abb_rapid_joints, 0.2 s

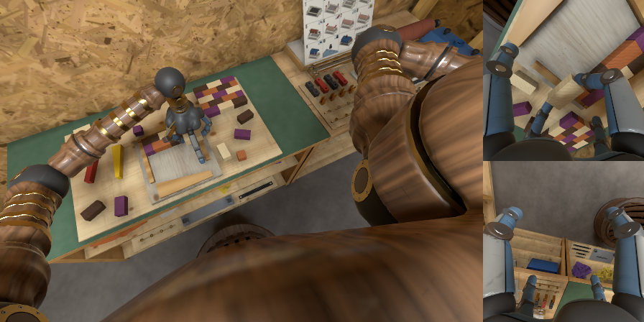R joints 34 74 90 119 104 97 -35, 70 -747 228, 0 0 -100, 46 89 0, 195, tips 0 -110 179, 109 0 179, 0 109 179, -109 0 179. L joints 28 55 -87 106 57 -101 -16, 576 -7 113, 0 -1 -100, -2 100 -1, 66, tips 0 43 178, 116 0 177, 0 -43 178, -116 0 177. Torso joints 429. Base. Camera 92 -26 836, 39 -15 -91, -37 -93 0
T_ROB_R: MoveAbsJ [34.4,74.1,90.2,118.8,104.2,97.3,-35.2], vmax, fine, tool0;
T_ROB_R: g_MoveTo 195.4;
T_ROB_R: Set_thumb [0.0,-109.6,178.9];
T_ROB_R: Set_index [109.4,0.0,179.0];
T_ROB_R: Set_middle [0.0,109.4,179.0];
T_ROB_R: Set_ring [-109.4,0.0,179.0];
T_ROB_L: MoveAbsJ [28.5,55.0,-87.0,106.3,56.8,-101.1,-15.6], vmax, fine, tool0;
T_ROB_L: g_MoveTo 66.4;
T_ROB_L: Set_thumb [0.0,43.3,178.1];
T_ROB_L: Set_index [116.0,-0.1,177.0];
T_ROB_L: Set_middle [0.4,-42.7,178.2];
T_ROB_L: Set_ring [-115.8,0.0,176.6];
Set_torso [429.3];
Set_base [0.0,0.0,0.0];

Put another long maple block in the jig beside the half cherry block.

T_ROB_R: MoveAbsJ [34.4,74.2,90.2,118.7,104.2,97.3,-35.2], vmax, fine, tool0;
T_ROB_L: MoveAbsJ [31.7,54.8,-88.1,105.3,56.0,-100.2,-17.1], vmax, fine, tool0;
T_ROB_L: g_MoveTo 51.8;
T_ROB_L: Set_thumb [0.0,31.0,173.4];
T_ROB_L: Set_index [115.9,-0.1,177.1];
T_ROB_L: Set_middle [0.4,-27.0,172.6];
T_ROB_L: Set_ring [-115.5,0.0,176.5];
Set_torso [428.2];
Set_base [0.1,0.0,0.0];
